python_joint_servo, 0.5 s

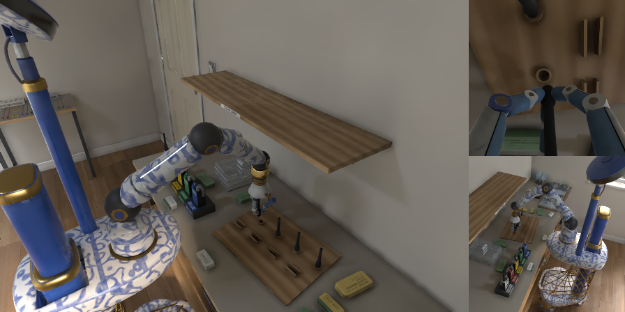R joints 26 48 32 94 -33 47 -129, 566 -36 82, 1 0 -100, -85 52 -1, 13, tips 0 -12 146, 13 8 146, -14 9 146. Torso joints 526. Base. Camera -4 -787 915, 44 73 -51, 85 -53 -2
arm.servo_j([0.461, 0.842, 0.561, 1.633, -0.571, 0.827, -2.249])
arm.gripper.move(0.013)
arm.move_thumb(0.000, -0.012, 0.146)
arm.move_index(0.013, 0.008, 0.146)
arm.move_middle(-0.014, 0.009, 0.146)
torso.move(0.526)
base.move(0.000, 0.000, 0.000)

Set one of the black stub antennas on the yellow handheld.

arm.servo_j([0.393, 0.653, 0.690, 1.843, -0.572, 0.805, -2.276])
arm.gripper.move(0.000)
arm.move_thumb(0.000, 0.001, 0.140)
arm.move_index(-0.002, -0.001, 0.137)
arm.move_middle(0.002, -0.002, 0.137)
